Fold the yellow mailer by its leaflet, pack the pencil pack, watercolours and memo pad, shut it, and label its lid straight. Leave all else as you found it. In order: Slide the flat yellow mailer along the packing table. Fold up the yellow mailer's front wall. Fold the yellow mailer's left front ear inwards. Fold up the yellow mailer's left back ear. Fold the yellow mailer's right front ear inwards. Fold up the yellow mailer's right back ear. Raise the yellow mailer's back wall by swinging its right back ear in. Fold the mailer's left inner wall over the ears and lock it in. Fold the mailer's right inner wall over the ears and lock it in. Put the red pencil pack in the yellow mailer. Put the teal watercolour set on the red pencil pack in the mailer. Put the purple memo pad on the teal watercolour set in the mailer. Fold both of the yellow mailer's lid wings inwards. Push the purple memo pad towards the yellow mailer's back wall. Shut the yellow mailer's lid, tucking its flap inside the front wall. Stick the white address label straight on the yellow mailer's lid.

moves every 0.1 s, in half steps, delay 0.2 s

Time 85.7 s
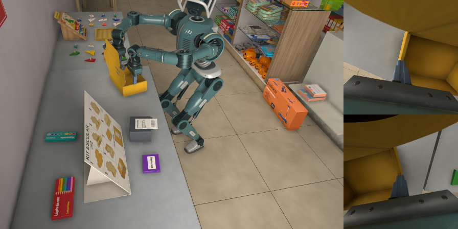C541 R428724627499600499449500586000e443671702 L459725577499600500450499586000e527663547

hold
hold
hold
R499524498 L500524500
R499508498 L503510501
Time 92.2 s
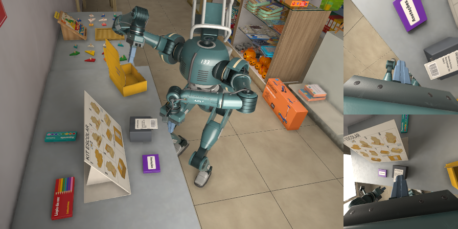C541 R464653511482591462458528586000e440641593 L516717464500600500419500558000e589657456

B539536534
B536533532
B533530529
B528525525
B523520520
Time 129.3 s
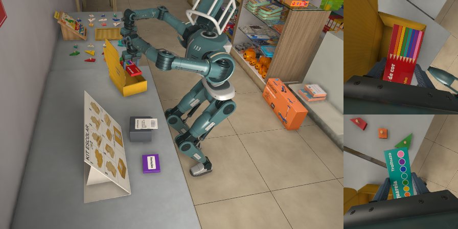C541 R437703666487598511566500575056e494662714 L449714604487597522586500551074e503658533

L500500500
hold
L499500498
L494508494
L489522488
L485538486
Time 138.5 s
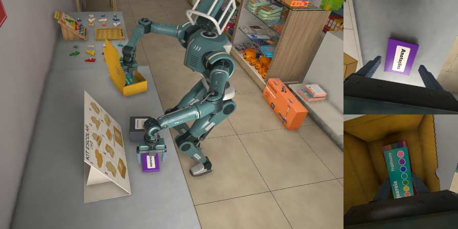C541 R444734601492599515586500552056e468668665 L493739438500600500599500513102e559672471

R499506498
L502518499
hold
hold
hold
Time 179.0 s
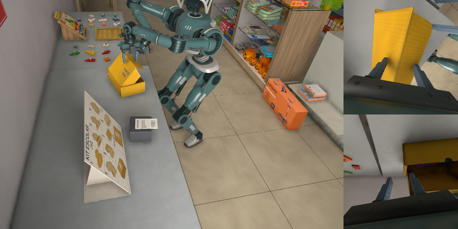C541 R442715642435565461559513421046e443647718 L449704605497600499587503550069e519655575

R479500496523436484500
R480504489518434487500
R481506488514436488500e507500528
R484504488512440489500e502506515
R483502487510442490500e489534509
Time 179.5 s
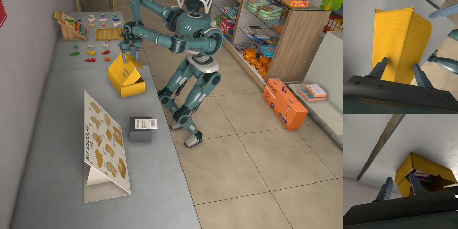C541 R437715643468583453592516465046e446643738 L449704605497600499587503550069e519655575

R483504487510442490500e478564506
R482504489512440489500e474576492
R482506489514434488500e476564467
R481508483512434489500
R487510473508450491500
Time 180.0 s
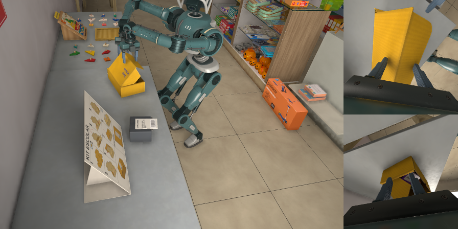C541 R432715639502589454598507519046e443654739 L449704605497600499587503550069e519655575

R492516466504468495500
R496522465502486499500
R497526471
R499526482
R499526491
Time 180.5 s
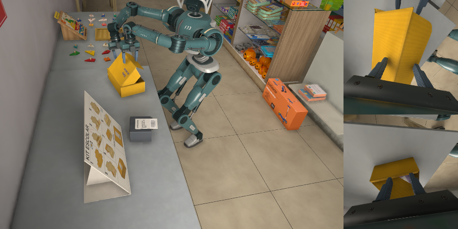C541 R429719632521591463587500549046e439662724 L449704605497600499587503550069e519655575

R501528497
R502526499500500500500
R502520499
R500522500
R500522500
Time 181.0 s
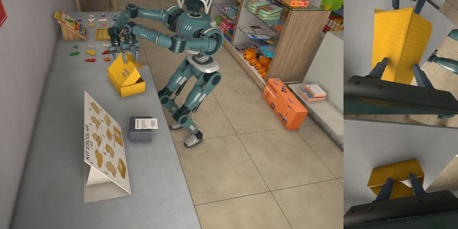C541 R429724630520590462587501549045e439665722 L450703605497600499587503550069e519655575

hold
hold
L497510499498500504500
L497518499495502507500
L496526498494502513500
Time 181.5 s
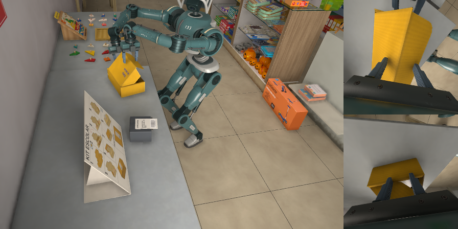C541 R429725630521590462587501549045e439665722 L450704605497600499587503550069e519655575

L495534496492500514500
L493538495492500514500
L489538493494500513500
L489538493494500513500
L490538494490500515500e507506492
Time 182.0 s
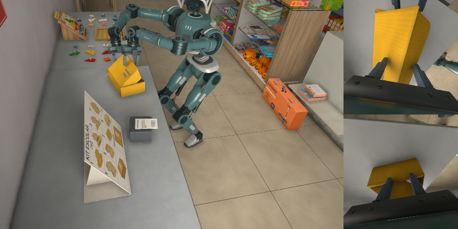C541 R429725630521590462587501549045e439665722 L449710605486599493586516548069e521657572

L496536498487498521500e512498489
L502530499486498527500
L503524501488500523497
L503516501491500517509
L503510501495500507500
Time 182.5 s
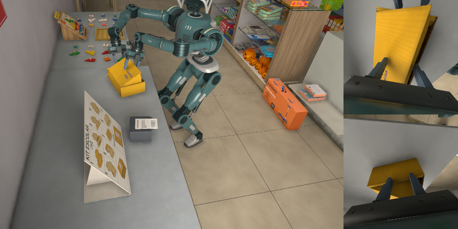C541 R429725630521590462587501549045e439665722 L449719605469593483581535546069e524658569

L500506500
hold
hold
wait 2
R498512501 L504504502503500494500
R496502500 L513504506506500487500
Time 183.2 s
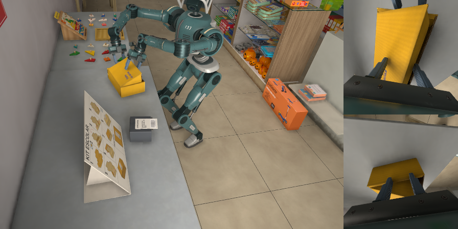C541 R429725630521590462587501549045e439665722 L450720606464591480579542545069e525658568

R492484502 L522506510511500480500
R488466507 L524506514514500473500
R485454530 L521512513517500469500
R480452553 L515518510517500469500
R479458572501498502500 L508524507514500473500
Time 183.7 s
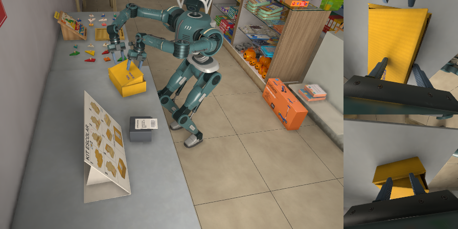C541 R428720631521591463587500549046e439663722 L454720608478597488584525548068e525659568

R487462573504492502500 L506524506511500480500
R502472555508484507500e509480536 L505524504510500485500
R517482534511476512500e507474512 L504524502507502489500
R528490521513470515500 L503520501504502491500
R531492517513466515500 L501514502503500494500
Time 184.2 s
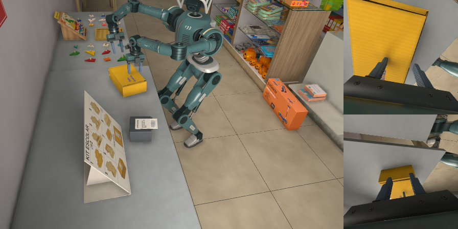C541 R425710647520593468583502556046e441659735 L456725609496600498587504549068e521663570

R531492514513466515500 L501514502
R530492512515468514500
R530494512515468514500
R529492513513468515500
R531492514513468515500
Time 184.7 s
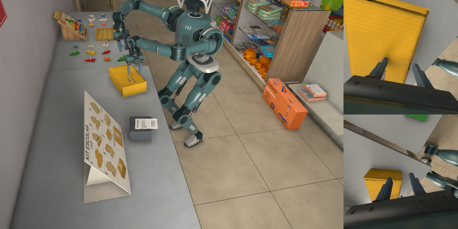C541 R433707652513598485562504579046e442653734 L456726609498600499587502549068e520665571

R529492513513468515500
R522496510511474512500
R516496507509482508500
R509498504505490504500
hold
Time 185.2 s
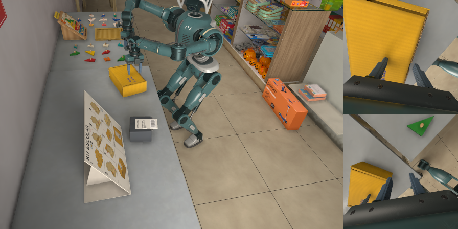C541 R441706655501600498538501592046e443649732 L456726609498600499587503549068e520665571

hold
hold
R497502499
hold
R496504498
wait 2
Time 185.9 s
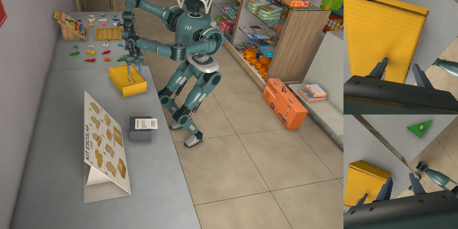C541 R442705656500600500535500594046e443648731 L456726609498600499587503549068e520665571

hold
L503500501
L503484501e501486502
L510458497500504504500e515474489
L520436491497510515500e537462472
L535434480495516531500
L546442471491522544500
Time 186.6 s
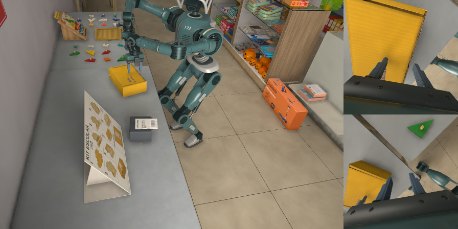C541 R441706655500600500535500594046e443649731 L456722609497600499588503548068e522662570

L554450469490526550500
L555458471490526550500
L543470478493520539500
L529482486495514524500
L513492495497508511500
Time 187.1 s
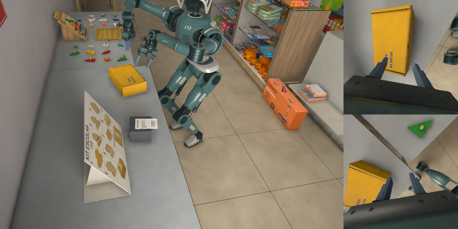C541 R441706655500600500535500594046e443648731 L469707602459591496587541529068e547656554

hold
hold
hold
B500501501
B502506502
B503512504
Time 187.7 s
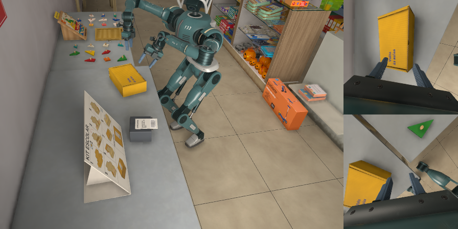C541 R441706655500600500535500594046e443648731 L473705600448585497583551522068e556658551

B505518506
B506524508
B508529510
B508532511
B509534512
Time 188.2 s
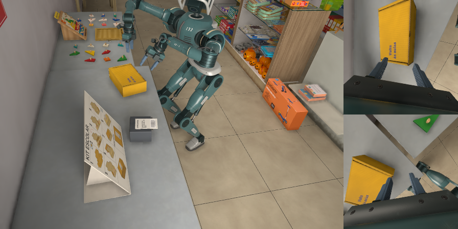C541 R444706646500600499534500594046e444648722 L476705592448586496583551523068e560658544

B509535512
B509535512
B509534512
B508532511
B507528510
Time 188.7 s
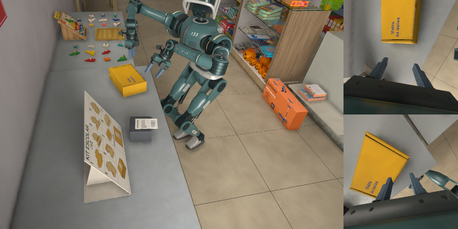C541 R451706623500600500530500596046e448648699 L486705570449586494582551527068e572658526

B506524508
B505519506
B504513504
B502506503
B502503502
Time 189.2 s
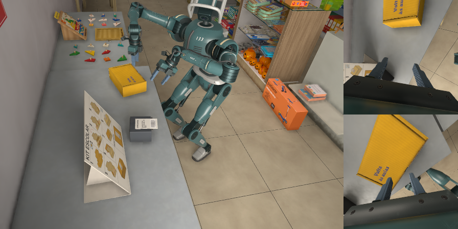C541 R458706605500600500526500596046e452648681 L494705553449586492581551530068e582658513

B506507503
B512514506
B517521509
B522527511
B526531513
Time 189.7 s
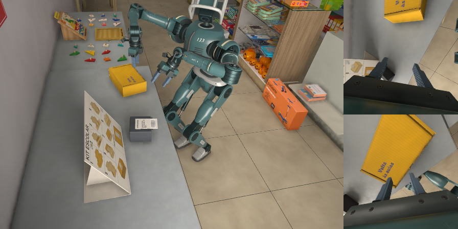C541 R458706599500600499525501597046e452648674 L496705547449586491580551531068e584658507

B528534514
B528534514
B528534514
B526531514
B523528512
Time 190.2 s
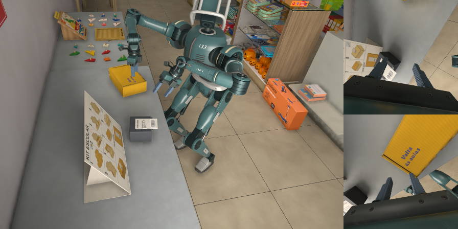C541 R460706572500600500520500598046e450648647 L499705522449586489579551535068e589658487

B518522509
B513516507
B508509504
hold
hold
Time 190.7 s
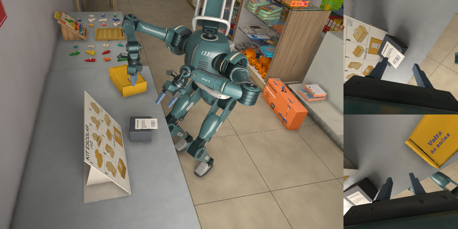C541 R462706549500600500516500599046e449648624 L504705502450586487577551538068e595658470

hold
hold
hold
L501502495496504509462
L503506489492510518500
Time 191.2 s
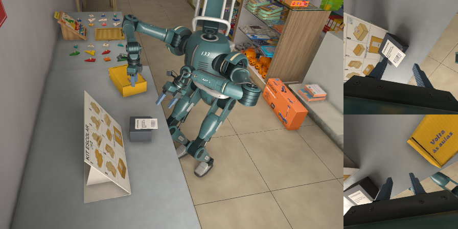C541 R462706548500600500516500599046e449648623 L504705501450586487577551538068e595658469

L504514479488516530500
L505518472483522542500
L505520469479526547500
L506518471479526547500
L506514478483520538500
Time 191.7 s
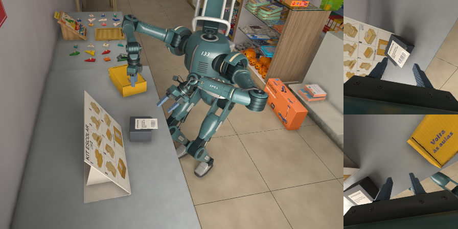C541 R462706548500600500516500599046e449648623 L504707497431571486567570525068e608665468

L505510485489512525500
L500504493495506512500
hold
L500500500
hold
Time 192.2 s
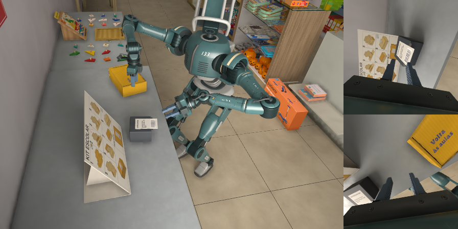C541 R462706548500600500516500599046e449648623 L506710492412547491547588505030e624675471

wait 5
L497508499499500505500
L495520499498500513500
L491534496497502523500
L488544495496502530500
L489548497497502532500
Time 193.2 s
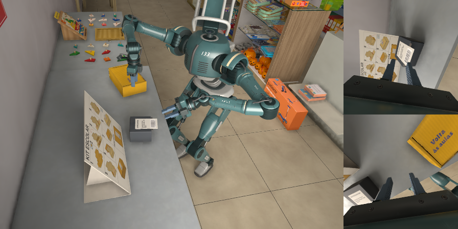C541 R462706548500600500516500599046e449648623 L505712492410543490543590505030e624677471

L487544498498502529500
L483534498498502520500
L476522498498500513500
L471510498
L471504498
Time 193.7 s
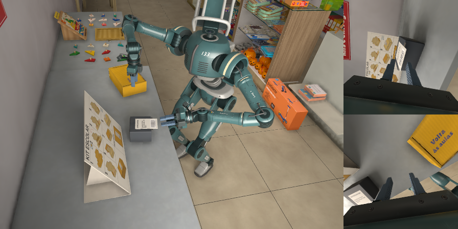C541 R462706548500600500516500599046e449648623 L501723491402520492520598502030e625695475

L476500498
L483500498
hold
L497500499
Le498492497
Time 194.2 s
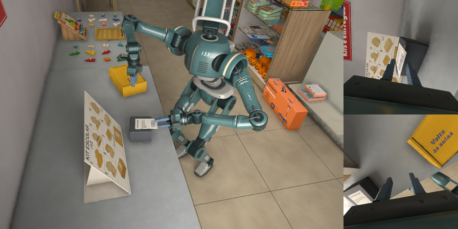C541 R462706548500600500516500599046e449648623 L495725490402517491517599501030e619700475

hold
hold
L500502500500500500470
hold
hold
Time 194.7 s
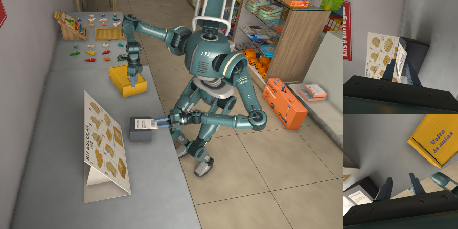C541 R462706548500600500516500599046e449648623 L494725490402517491517599501030e618699474

hold
hold
hold
hold
hold
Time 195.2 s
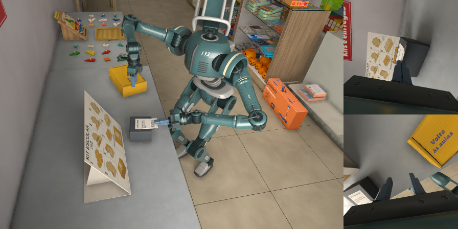C541 R462706548500600500516500599046e449648623 L494725490402517491517599501000e618699474

L503492501
L505478501
L510456501501502497500
L512440500500502496500
L512432500499500494500
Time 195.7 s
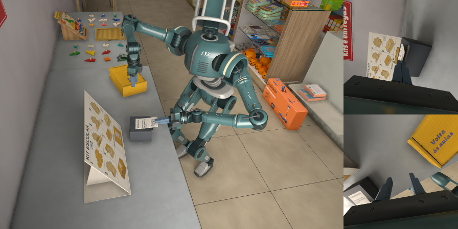C541 R462706548500600500516500599046e449648623 L495721490402517491517599502000e618697474

L514436501500500493500
L512450500
L507468500501500497500
L503486501
hold
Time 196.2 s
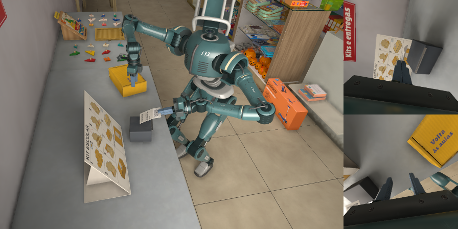C541 R462706548500600500516500599046e449648623 L498706490403522492522598502000e622684471

L500500500
hold
B499499500
B497497500
B492493500
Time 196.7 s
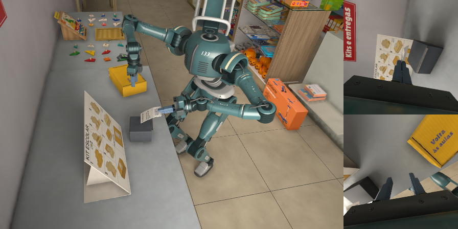C541 R462706548500600500516500599046e449648623 L498705490403522492522597502000e622682471

B486488500
B480482500
B475477500
B470473500
B466470500
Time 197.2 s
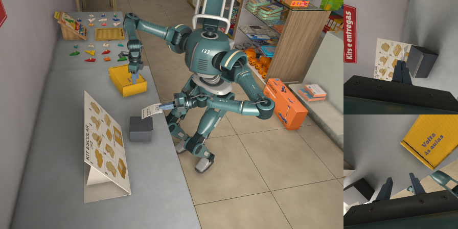C541 R463706557500600500516500599046e449648630 L499705499403522492522597502000e623683479

B463467500
B461465500
B460464500
B459463500
B459463500
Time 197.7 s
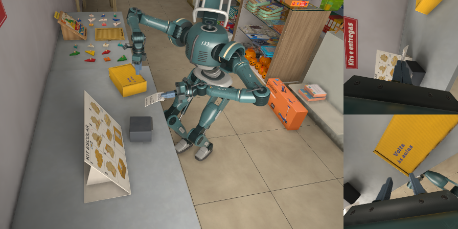C541 R465706583500600500516500599046e452648655 L502705525403522491522597502000e625683503

B460464500
B462466500
B464469500
B468472500
B472475500
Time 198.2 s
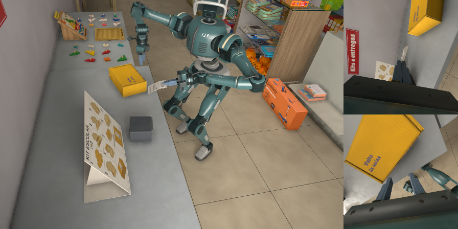C541 R468706612500600500516500599046e454648684 L504705554403522491522597502000e628683533

B477479500
B483484500
B489490500
B494495500
hold
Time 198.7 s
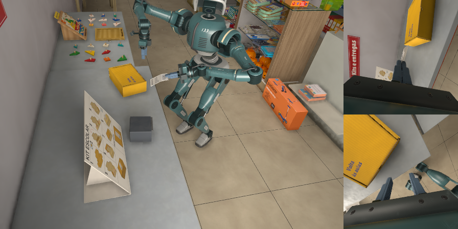C541 R470706629500600499516501599046e456648703 L506705571403522491522597502000e630683551

hold
R497500499500498500483 L498500501
R485500495500494500500 L489500509500498500500
R467500491500488500500 L476502519500494500500
R441500481500476500500 L456504532500490500500
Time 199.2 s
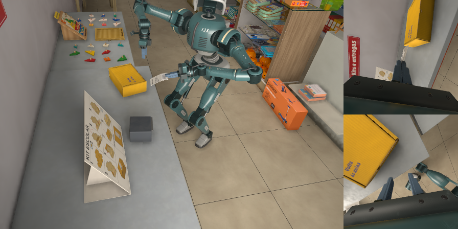C541 R469706630500600500515500599036e456648705 L506705572403522491522597502000e630683553

R420500474500466500500 L438504545502486499500
R407500471500460500500 L427504554502484499500
R399500469500458500500 L423504559500484500500
R397500470500456500500 L421504560500482500500e363530524
R402502467500456500500 L421504560502482499500e364524537
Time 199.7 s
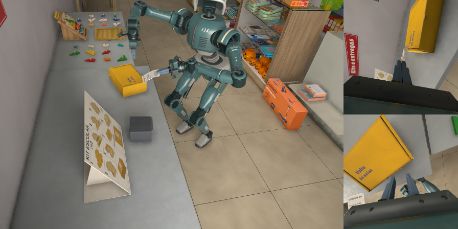C541 R450705624500600500488500599029e456652700 L491706583405523481522597505000e609689551

R419504459500462500500 L422504561502482499500e370522550
R442510452500468500500 L422506561502482499500e379520559
R480518445500478500500 L422506561500482500500e386518571
R512522440498488501500 L424504560499484498500e396510576
R524520449 L427504558499484498500e411506577
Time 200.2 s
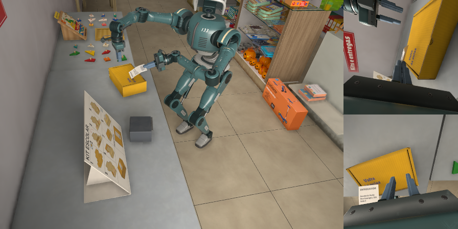C541 R429706613501600500455500589029e459656683 L469708599409524465522597509000e573696562

R521514465 L434504550500486500500e426504575
R512508481 L450504538502490499500
L468502525502494499500
L486500512
R500500500 L495500503
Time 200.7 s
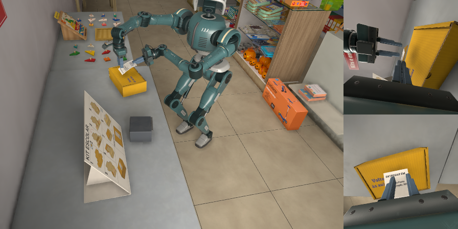C541 R434710603500600500452500588029e464659672 L452709611415525454522597512000e551698581

hold
hold
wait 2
R501498502
hold
R501498502
